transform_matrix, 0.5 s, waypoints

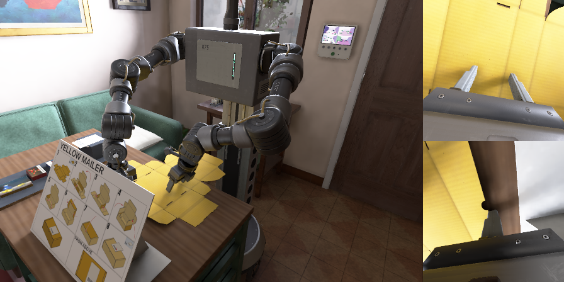R 604 -61 22, 1 0 -100, 100 0 1, 0. L 412 18 18, 0 -43 -90, -100 1 0, 70. Base. Camera 997 584 629, -73 -51 -46, -58 81 4
right matrix: 0.004 1.000 0.008 0.604 1.000 -0.004 0.000 -0.061 0.000 0.008 -1.000 0.022; gripper: 0.000
left matrix: -0.008 -1.000 -0.004 0.412 -0.903 0.009 -0.430 0.018 0.430 0.000 -0.903 0.018; gripper: 0.070
base: 0.000 0.000 0.000

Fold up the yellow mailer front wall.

right matrix: 0.003 1.000 -0.001 0.586 1.000 -0.003 0.007 -0.062 0.007 -0.001 -1.000 0.052
left matrix: -0.002 -1.000 -0.001 0.412 -0.906 0.002 -0.423 0.019 0.423 0.000 -0.906 0.012
